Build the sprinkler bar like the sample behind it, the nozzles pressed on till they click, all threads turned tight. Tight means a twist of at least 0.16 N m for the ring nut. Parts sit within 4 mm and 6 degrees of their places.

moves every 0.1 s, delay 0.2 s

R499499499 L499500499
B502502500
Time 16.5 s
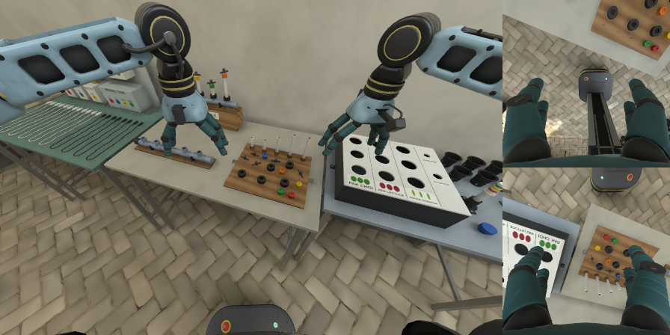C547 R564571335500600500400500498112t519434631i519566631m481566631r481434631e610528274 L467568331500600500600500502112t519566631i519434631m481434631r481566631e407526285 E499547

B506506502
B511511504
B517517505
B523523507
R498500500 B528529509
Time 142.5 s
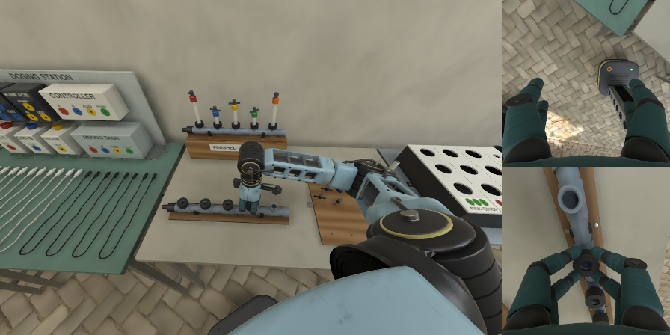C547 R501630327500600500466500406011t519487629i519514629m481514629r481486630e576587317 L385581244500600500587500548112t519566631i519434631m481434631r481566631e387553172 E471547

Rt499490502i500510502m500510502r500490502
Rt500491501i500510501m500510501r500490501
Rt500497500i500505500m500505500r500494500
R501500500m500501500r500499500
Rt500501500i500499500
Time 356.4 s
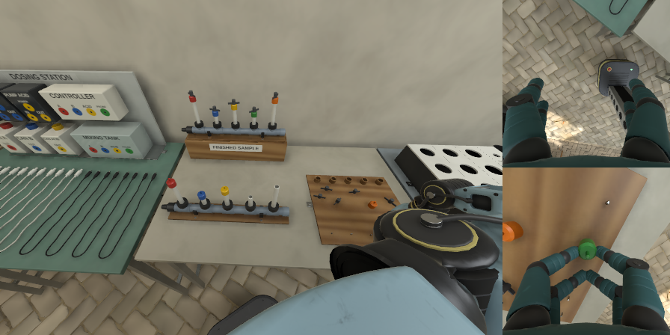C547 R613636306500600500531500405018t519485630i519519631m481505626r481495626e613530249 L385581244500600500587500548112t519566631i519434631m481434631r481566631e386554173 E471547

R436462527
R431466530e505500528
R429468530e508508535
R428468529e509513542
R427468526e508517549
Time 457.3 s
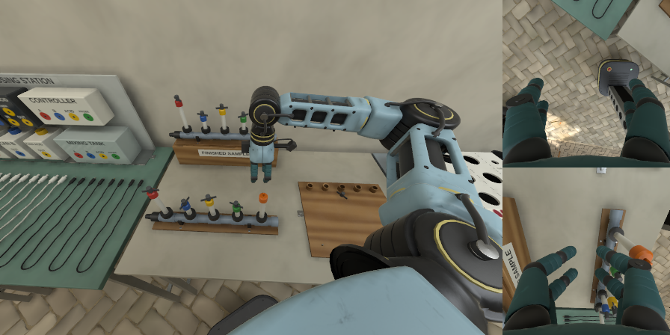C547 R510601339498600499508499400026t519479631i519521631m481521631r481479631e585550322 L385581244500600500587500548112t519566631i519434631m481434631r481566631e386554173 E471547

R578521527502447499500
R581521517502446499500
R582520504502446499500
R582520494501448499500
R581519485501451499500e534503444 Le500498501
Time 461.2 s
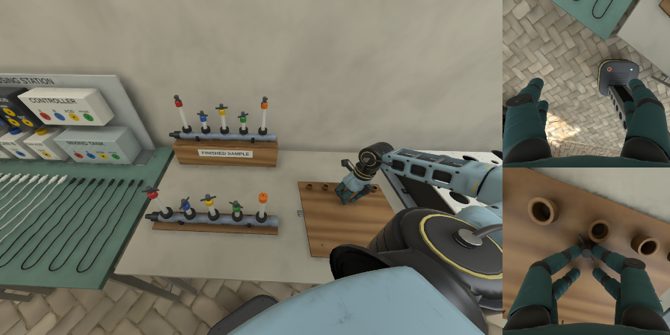C547 R593641342501600500596499528013t519486631i519515631m481517631r481484631e617554277 L385581244500600500587500548112t519566631i519434631m481434631r481566631e386553173 E471547

Rt500505498i500490496m500492497r500508497
Rt500509496i500484493m500487494r500513494
Rt500511495i500483492m500486493r500514493
Rt500512495i500483492m500489495r500511495
hold
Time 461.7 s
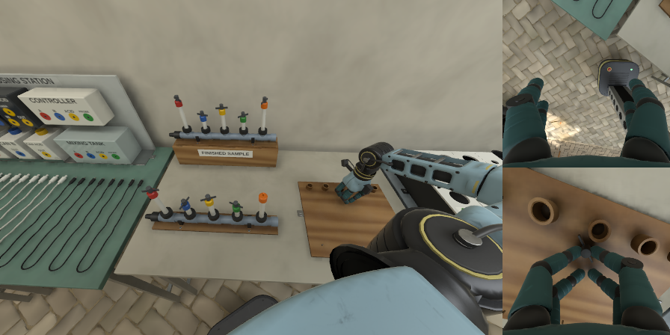C547 R593641342501600500596499528009t519487631i519512631m481510629r481490629e617554277 L385581244500600500587500548112t519566631i519434631m481434631r481566631e386553173 E471547

hold
R500492499e501502494
R499483499e502503491
R492466496500502500500
R483451493500504501500
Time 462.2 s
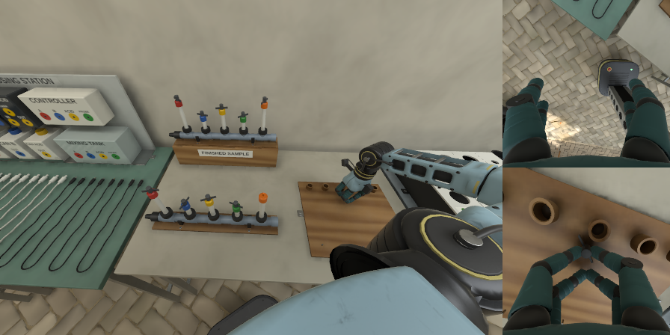C547 R593640342501600500596499528007t519488630i519512631m481506628r481494628e617554277 L385581244500600500587500548112t519566631i519434631m481434631r481566631e386553173 E471547

R467444488500508500500
R453444483499511500500e501500495
R441450478499514500500e499502505
R433457476499516500500e498502515
R429463474499517500500e495501526
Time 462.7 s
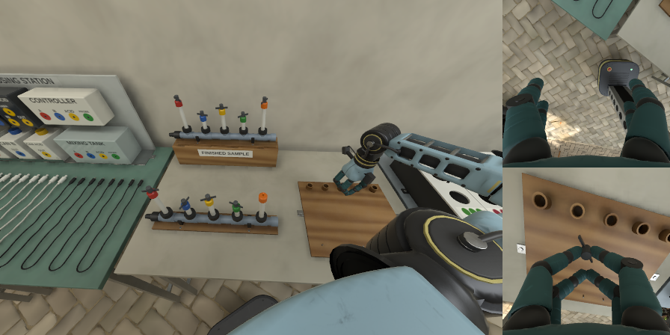C547 R584624339500600501598500521007t519488630i519512631m481506628r481494628e618554272 L385581244500600500587500548112t519566631i519434631m481434631r481566631e386553173 E471547

R427467474499518500500e493501535
R426468473500518500500
R426469473500519500500
R426469473500519501500
R425469472499518501500
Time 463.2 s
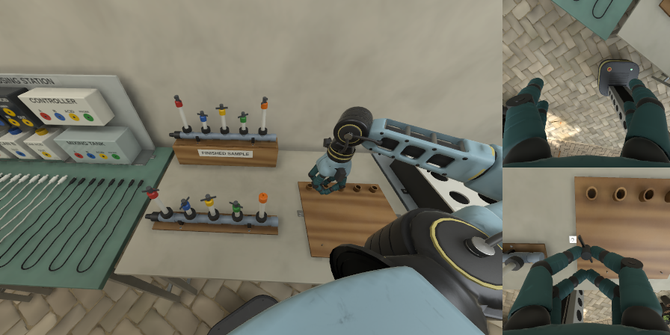C547 R554607329501600501600499496007t519488630i519512631m481506628r481494628e616554282 L385581244500600500588500548112t519566631i519434631m481434631r481566631e386553173 E471547

R425469472499518501500
R426470472499516501500
R430473474499515501500
R437477475499512501500e439482550
R450486480499509501500
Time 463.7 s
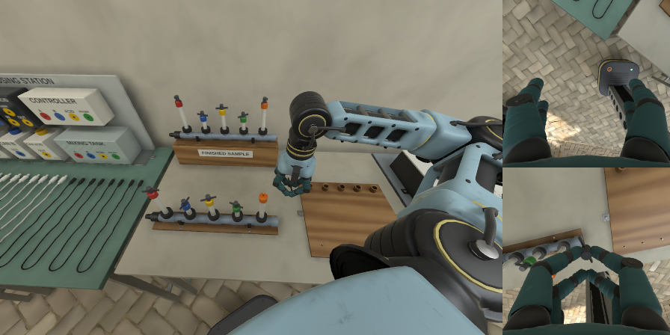C547 R525595319501600501596499472007t519488630i519512631m481506628r481494628e602551308 L385581244500600500588500548112t519566631i519434631m481434631r481566631e386553173 E471547

R464494485500506500500
R479499490
R490500495
hold
hold
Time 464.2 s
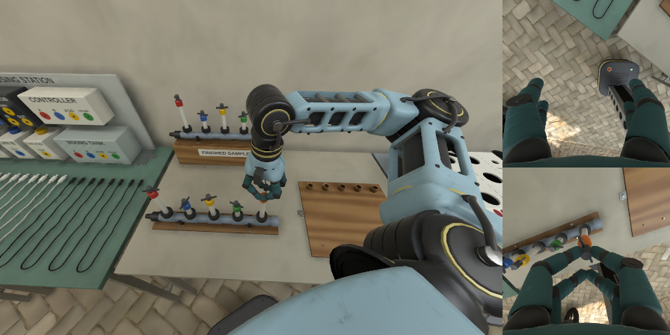C547 R508591313502600500593499462007t519488630i519512631m481506628r481494628e583546322 L385581244500600500587500548112t519566631i519434631m481434631r481566631e387553173 E471547

R500500499500500501500
hold
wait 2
R502501500499500501500
R503503500498500502500
R502505500
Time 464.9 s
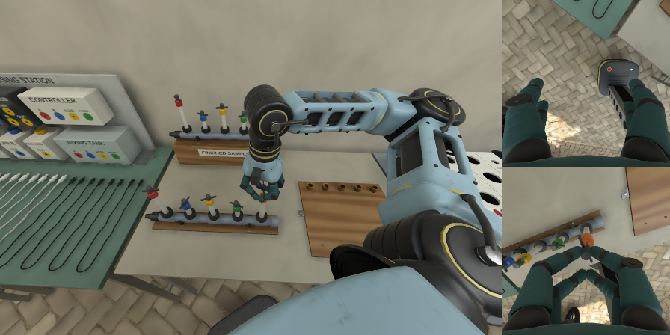C547 R508591313501600500592499462007t519488630i519512631m481506628r481494628e582546323 L385581244500600500587500548112t519566631i519434631m481434631r481566631e386553173 E471547

R502507500
R501507500
R501508499
R501508499
R501508499
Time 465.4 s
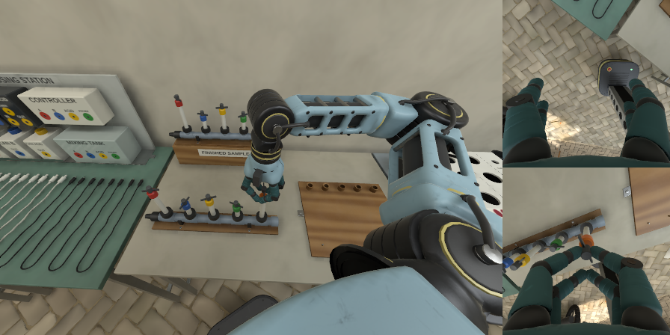C547 R508593313499600498592500462007t519488630i519512631m481506628r481494628e584547322 L385581244500600500587500548112t519566631i519434631m481434631r481566631e386553173 E471547

R501507499
R501507499
hold
hold
hold
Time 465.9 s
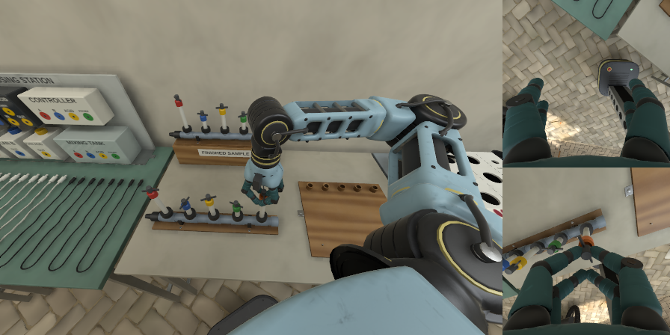C547 R508596313499600498592500462007t519488630i519512631m481506628r481494628e584548322 L385581244500600500587500548112t519566631i519434631m481434631r481566631e386553173 E471547

hold
R501500500
hold
Rt500505498i500491496m500495498r500505498
Rt500499500i500501500m500501500r500501500
Rt500498500i500502500m500502500r500498500
Rt500496500i500504500m500504500r500496500
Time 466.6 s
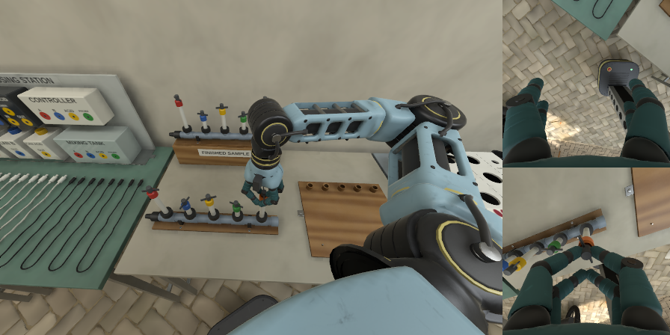C547 R508597313499600498592500462008t519488630i519512631m481506628r481494628e584548322 L385581244500600500587500548112t519566631i519434631m481434631r481566631e386553173 E471547

Rt500493500i500507500m500508501r500491501
Rm500510502r500489502
Rt500496501m500509502r500491502
Rm500506502r500494502
Rm500504501r500496501
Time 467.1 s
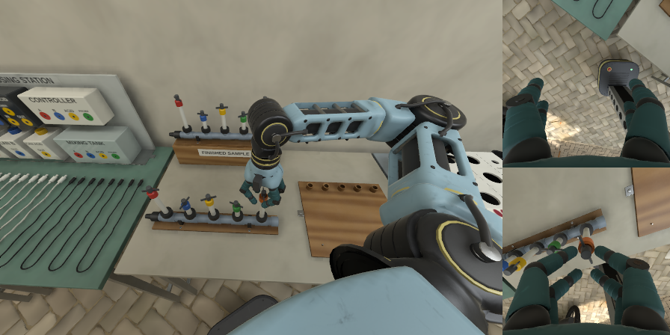C547 R508597313499600498592500462023t519480630i519520631m481515630r481485630e584548322 L385581244500600500587500548112t519566631i519434631m481434631r481566631e386553173 E471547

hold
Rm500502500
Rr500499500
hold
hold
hold
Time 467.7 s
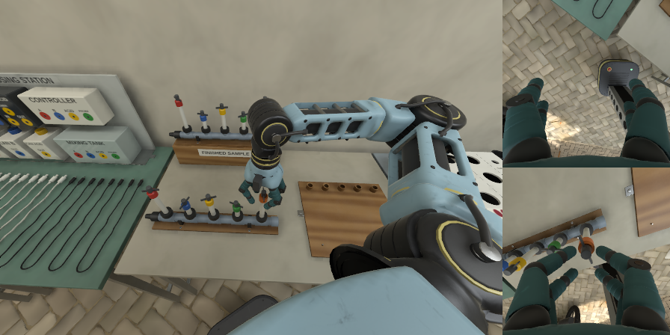C547 R508597313499600498592500462025t519479631i519521631m481521631r481480631e584548322 L385581244500600500587500548112t519566631i519434631m481434631r481566631e386553173 E471547

hold
R502500499
hold
hold
hold
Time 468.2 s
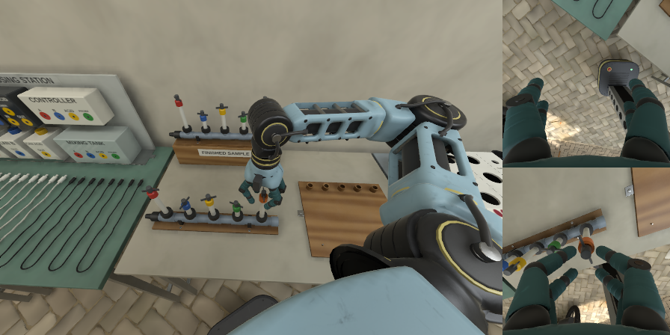C547 R508597313499600498592500462025t519479631i519521631m481521631r481479631e584548322 L385581244500600500587500548112t519566631i519434631m481434631r481566631e386553173 E471547

R501492499
R503483500
R515469503
R531458507
R551457512
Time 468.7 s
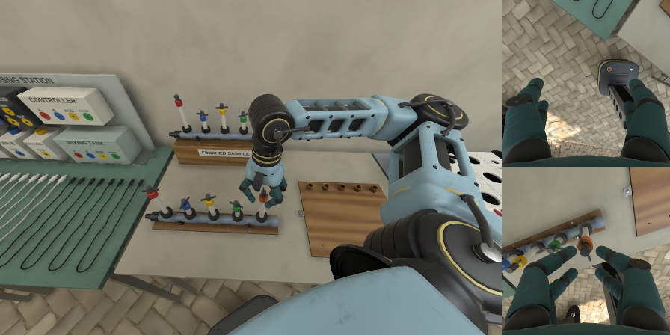C547 R509594313499600498592500462025t519479631i519521631m481521631r481479631e585548322 L385581244500600500587500548112t519566631i519434631m481434631r481566631e386553173 E471547

R566463516501500499500t500494500i500506500m500506500r500494500
R572472517t500483500i500517500m500517500r500483500
R569481516t500484500
R556490512
R541497508501500499500
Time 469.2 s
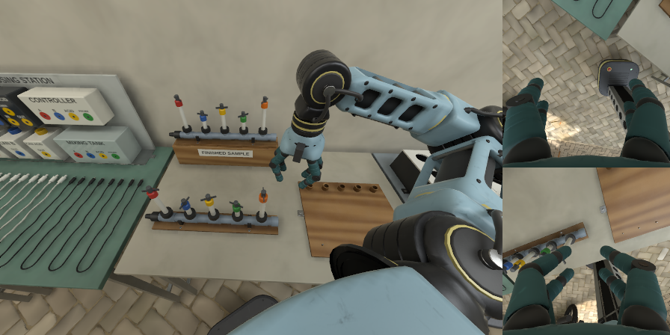C547 R529579319499600499592501462045t519469632i519530631m481530631r481470631e600548310 L385580244500600500587500548112t519566631i519434631m481434631r481566631e386553173 E471547

R524501505
hold
R505501500
R502500499500500499500
hold
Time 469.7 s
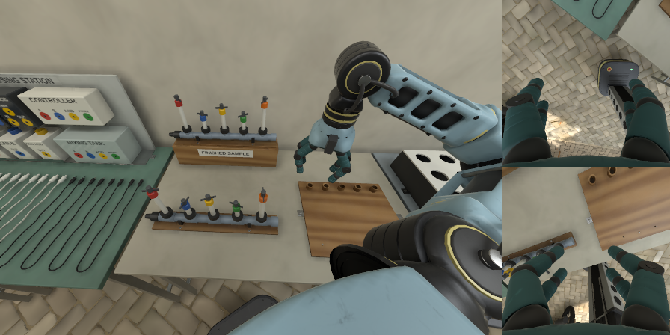C547 R542578322499600500592501462059t519462631i519537631m481538631r481463631e609551298 L385581244500600500587500548112t519566631i519434631m481434631r481566631e386553173 E471547

hold
hold
hold
hold
hold
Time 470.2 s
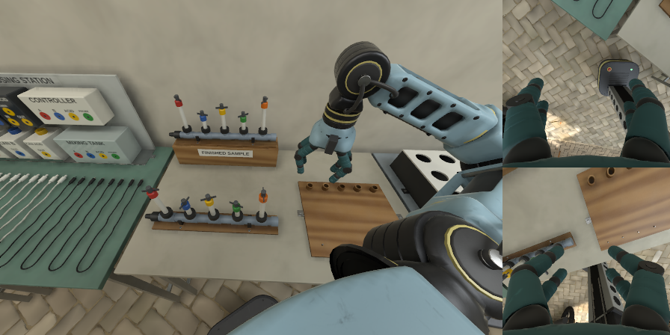C547 R542578322500600500592500462059t519462631i519537631m481538631r481463631e609551298 L385581244500600500587500548112t519566631i519434631m481434631r481566631e386553173 E471547

hold
hold
hold
hold
hold
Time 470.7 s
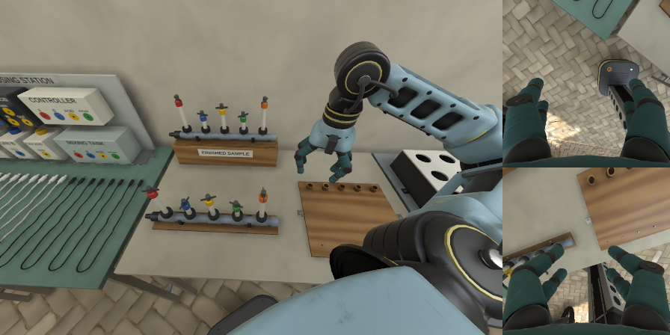C547 R542578322500600500592500462059t519462631i519537631m481538631r481463631e609551298 L385581244500600500587500548112t519566631i519434631m481434631r481566631e386553173 E471547

done
